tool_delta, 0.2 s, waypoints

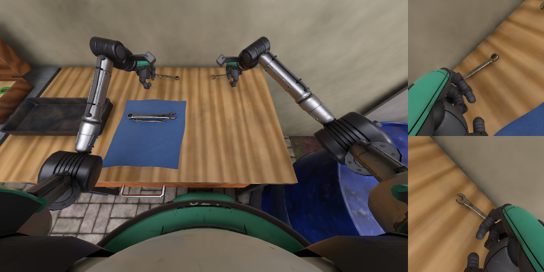R 121 432 522, 1 100 0, -21 0 98, 12, tips 17 28 107, 18 66 108, 6 43 74, -10 40 66, -22 39 60. L -225 405 480, 0 100 -1, -16 -1 -99, 13, tips 17 -27 106, 18 -66 107, 6 -43 74, -10 -41 66, -21 -40 60. Base. Head 0 54. Camera 1284, 0 88 48, 100 0 0

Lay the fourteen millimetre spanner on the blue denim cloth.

R500501500500500500499t500500500i500500500m500500500r500500500l501500499 L500499501500500500501t500500500i500499500m500500500r500500500l500500500 B504500502
